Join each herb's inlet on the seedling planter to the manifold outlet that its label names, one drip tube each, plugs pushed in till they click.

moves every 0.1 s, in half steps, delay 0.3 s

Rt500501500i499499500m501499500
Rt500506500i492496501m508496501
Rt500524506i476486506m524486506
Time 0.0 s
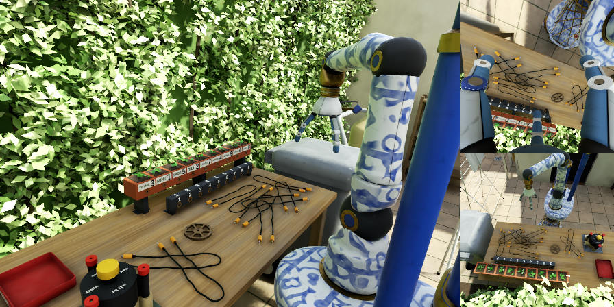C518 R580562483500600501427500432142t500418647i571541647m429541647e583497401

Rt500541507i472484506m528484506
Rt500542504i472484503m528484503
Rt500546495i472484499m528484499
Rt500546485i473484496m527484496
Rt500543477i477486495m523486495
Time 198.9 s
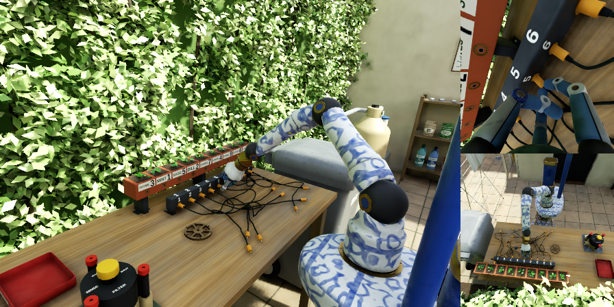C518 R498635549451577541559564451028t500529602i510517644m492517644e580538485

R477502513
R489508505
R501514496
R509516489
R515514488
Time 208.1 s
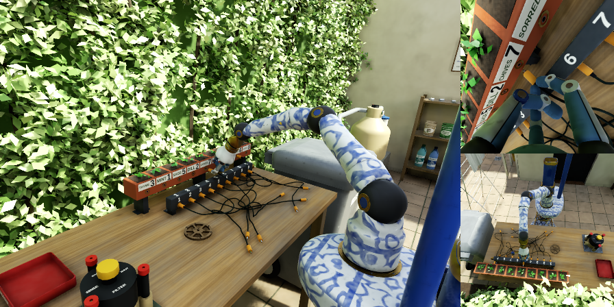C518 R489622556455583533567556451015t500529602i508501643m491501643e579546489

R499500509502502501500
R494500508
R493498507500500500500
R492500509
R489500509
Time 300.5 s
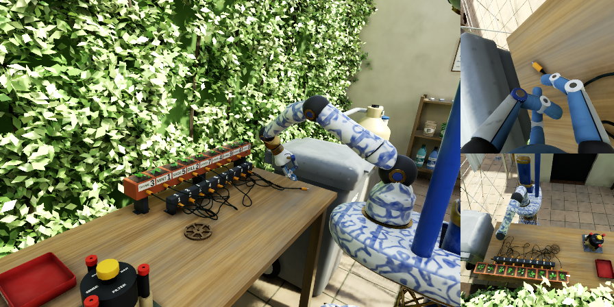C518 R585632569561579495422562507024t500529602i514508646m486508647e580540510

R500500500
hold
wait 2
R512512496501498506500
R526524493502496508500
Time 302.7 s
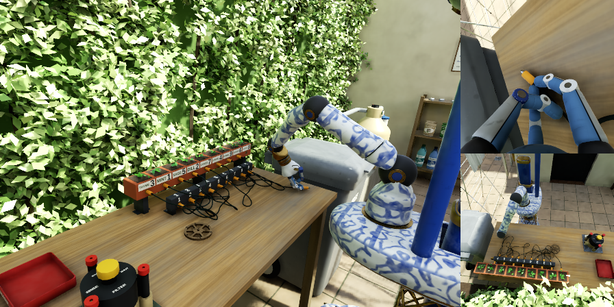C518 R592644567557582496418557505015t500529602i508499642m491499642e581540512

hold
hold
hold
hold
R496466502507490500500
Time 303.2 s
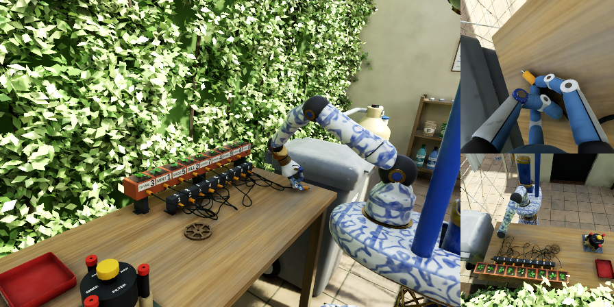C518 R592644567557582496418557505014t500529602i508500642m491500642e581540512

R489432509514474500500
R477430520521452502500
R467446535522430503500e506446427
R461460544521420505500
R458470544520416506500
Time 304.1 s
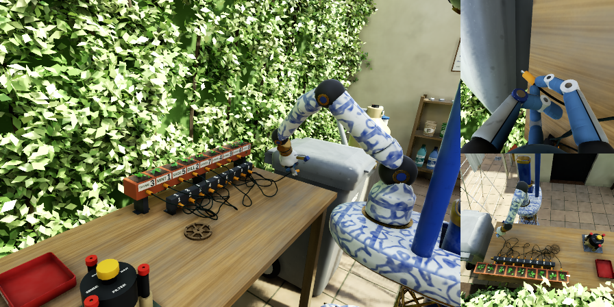C518 R583627578538580547426557464014t500529602i508500642m491500643e585523493

R460488548499414504500
R459488550497418501500
R460486553499426497500e576494587
R464484550502436494500e535512559
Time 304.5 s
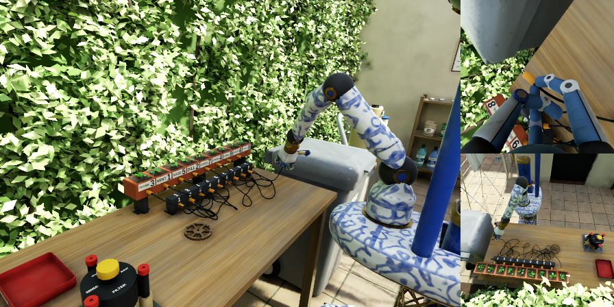C518 R572624589494577564460557428014t500529602i508500642m491500643e591518493

R463490545499440490500
R453490555503436485500
R445492567509432480500
R440496568512438479500
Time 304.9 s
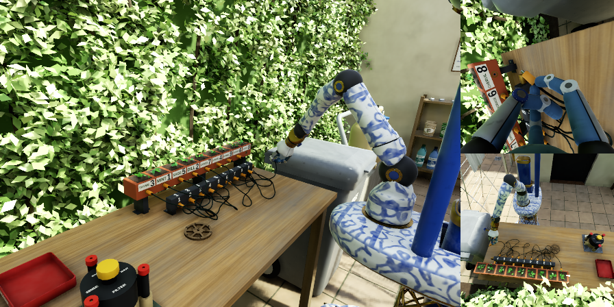C518 R562621599465578551506557418014t500529602i508500642m491500643e604517510

R439502565515450481500
R444510554513470487500
R455514542510490492500
R472510524507498497500
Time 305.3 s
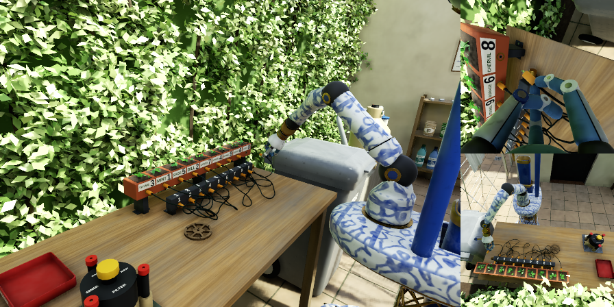C518 R550620611456583535552555435014t500529602i508500642m491500643e597529520

hold
hold
hold
R499500502
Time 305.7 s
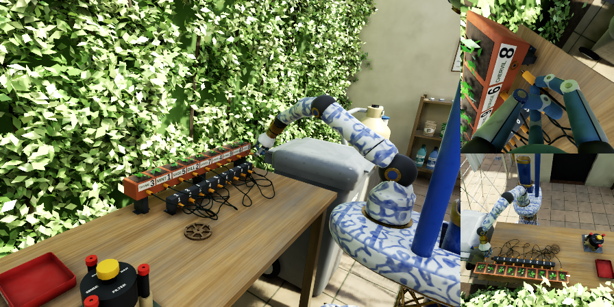C518 R540622620458584535565555447014t500529602i508500642m491500643e592541526

hold
hold
hold
R495498504501498498500
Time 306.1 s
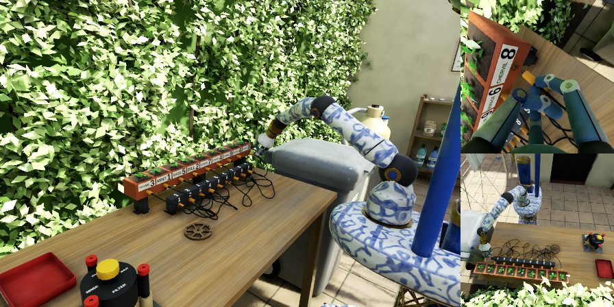C518 R540622620457583535564556447014t500529602i508500642m491500643e592541526

R490498508499494497500
R488500507
R490500508
R490500508
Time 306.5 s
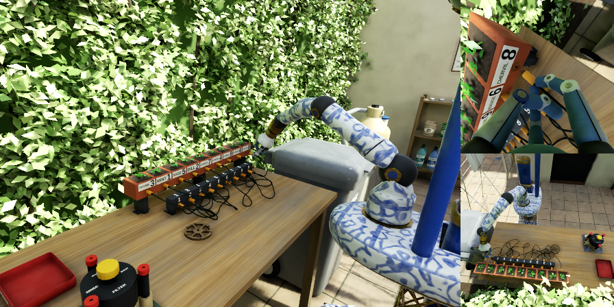C518 R540622620457583535565555447014t500529602i508500642m491500643e592542526

R491500511
R492498509
R491496506500500500500
hold
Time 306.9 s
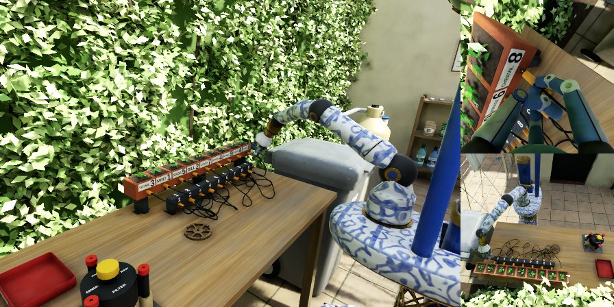C518 R537622622457584534566554448014t500529602i508500642m491500643e591545528

hold
hold
hold
hold
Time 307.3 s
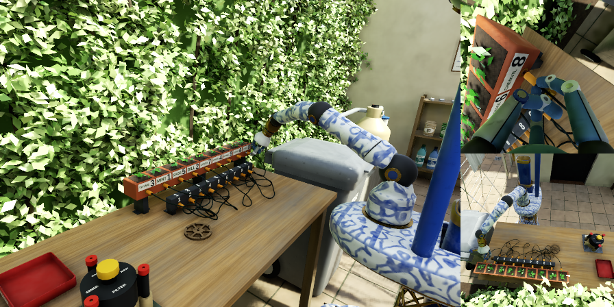C518 R536622623458584534566554448015t500529602i508502643m491503643e590548529

R492498504510500514500
R487496506519500522500
R484494506513500516500
R482496509506500506500
R479496513
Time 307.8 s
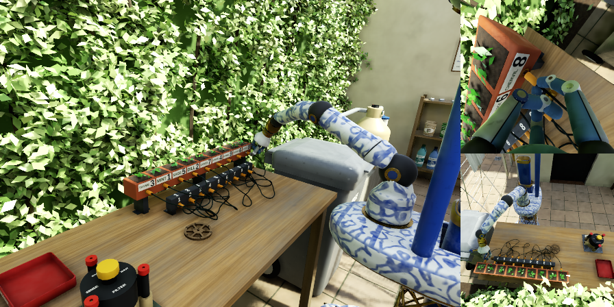C518 R536622623454581536564558450016t500529602i508504643m491505643e591546528

R476496515
R473496515
R476496515
R472496517
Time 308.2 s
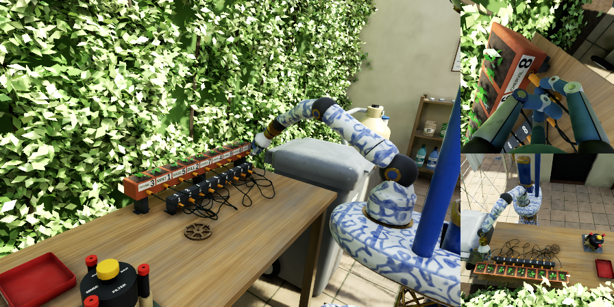C518 R534620624449576540560565453020t500529602i508509644m491510644e593544528

R471496519
hold
hold
hold
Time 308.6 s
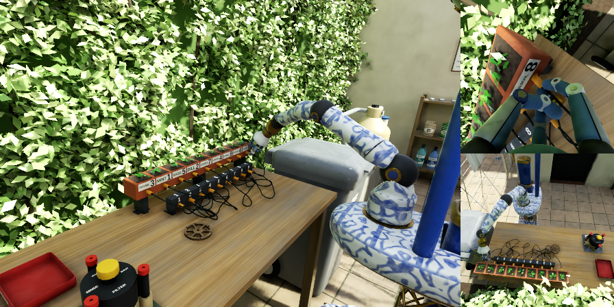C518 R533619626450577540561564453027t500529602i508515644m491515645e592546529

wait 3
R474502514
hold
hold
R488510504
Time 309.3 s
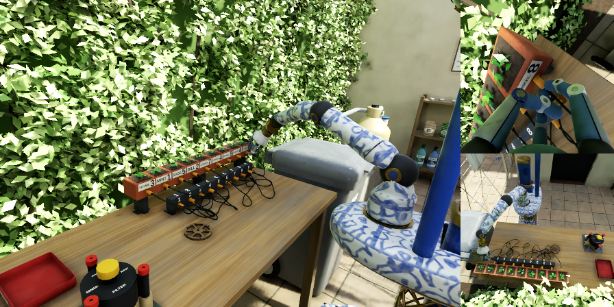C518 R532619626450577540561564453030t500529602i508518645m491518645e591547529

R501516496
R509516489
R513514487
R508508491i484494491m515495492
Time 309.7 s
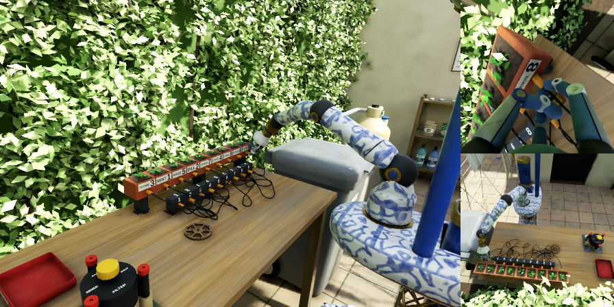C518 R533620625450577540561564453024t500529602i508513644m491514644e592546529

R503502495i484499492m514500493
hold
hold
Ri510506499m487507501
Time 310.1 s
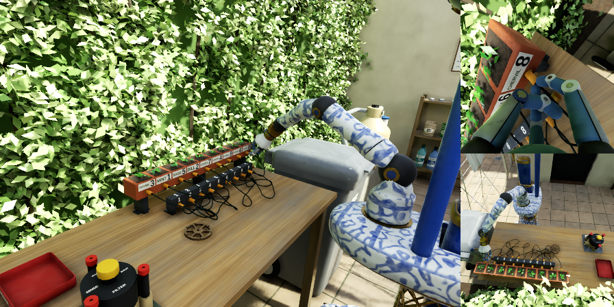C518 R535622624449576541560566454015t500529602i509501643m492502643e594542528

Ri511506498m488507499
Ri511506498m489506498
Ri507504501m493504501
Ri499501504m501501504
Ri495500504m505499504
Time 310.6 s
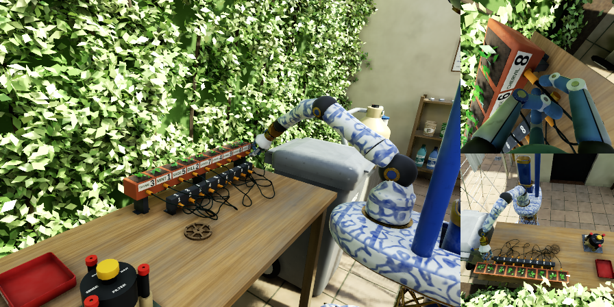C518 R535622623449576541560566454026t500529602i516506641m484507642e594542528

Ri494499503m506499503
Ri496499501
Ri498500501m503499501
hold
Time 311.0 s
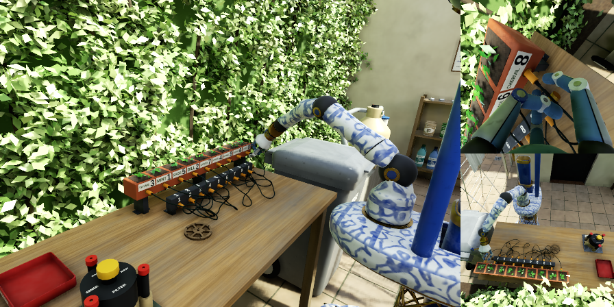C518 R535622623449576541560566454028t500529602i517508645m483509646e594542528

hold
R524484482
R547468462
R561454449
R564450444
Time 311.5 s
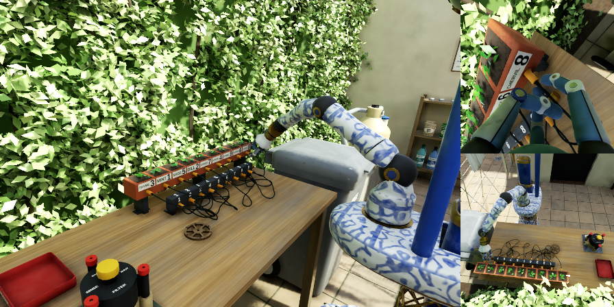C518 R535622623449576541560566454024t500529602i514508646m487508647e594542528

R567444444
R567442444
R567442444
R566442445
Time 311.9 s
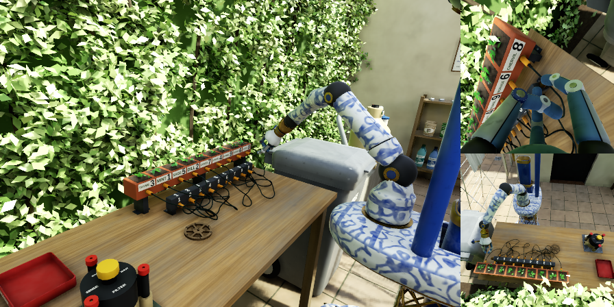C518 R548613614449575542559566454024t500529602i514508646m487507647e603525520

R560446451
R552452458
R542460466
R533470472
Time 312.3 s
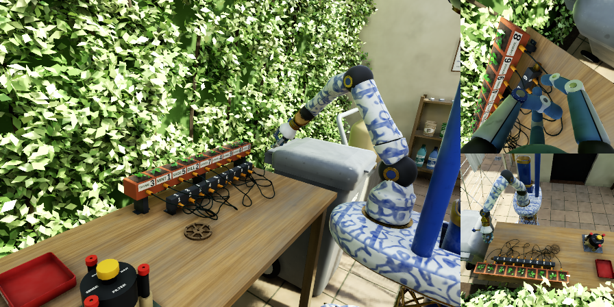C518 R562600602448575542559566454024t500529602i514508646m487507647e614511508

R518484483
hold
hold
hold
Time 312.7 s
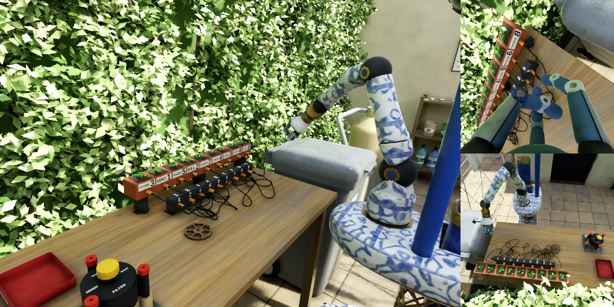C518 R572591594449575541559566454024t500529602i514508646m487507647e622504499

Rt500487523
Rt500455542i504503500m495503500
Rt500450539i509506500m490506500
Rt500453523i514508500m486508500
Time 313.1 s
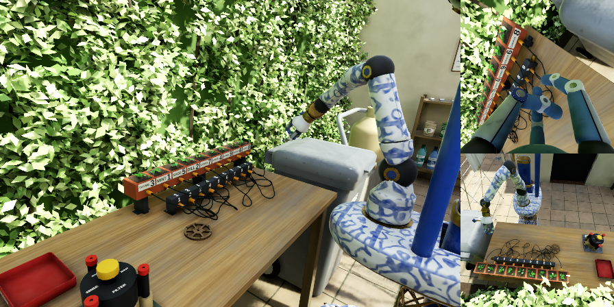C518 R573590593449575541559566454024t500529602i514508646m487507647e622504498

Rt500473507i516509501m484510500
Rt500479502i517509500m483510500
Rt500482500i517510500m483510500
Rt500481500i517510500m483510500
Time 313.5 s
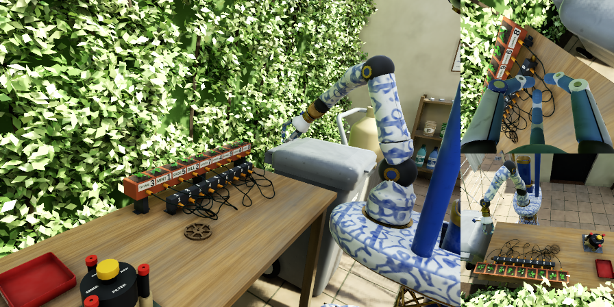C518 R573590593449575541559566454029t500481644i521512646m479512647e622504498

Rt500478500i517510500m483510500
Rt500479500i517510500m483510500
Rt500479500i517510500m483510500
Rt500481500i516509500m483509500
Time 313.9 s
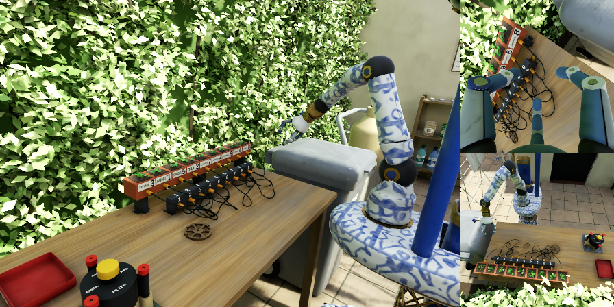C518 R573590593449575541559566453075t500456646i540523647m460523647e622504498

Rt500483500i512507500m487507500
Rt500488500i508505500m491505500
Ri506503499m495503499
Rt500500501
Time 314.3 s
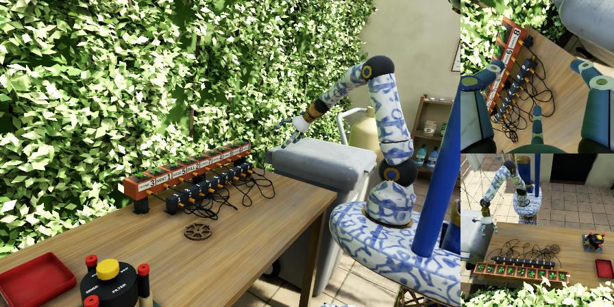C518 R573590593449575541559566453124t500430647i561535647m439535647e622504498

Rt500499500
Ri501501500
hold
hold
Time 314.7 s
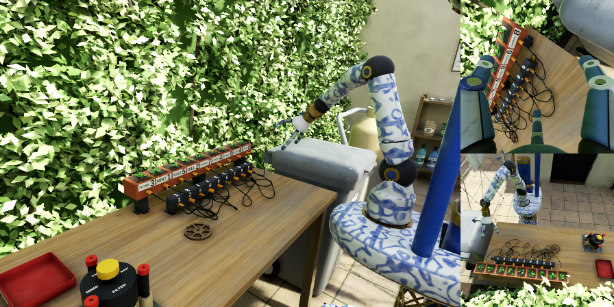C518 R573590593449575541559566453142t500418647i570540647m430540647e622504498

hold
hold
hold
hold
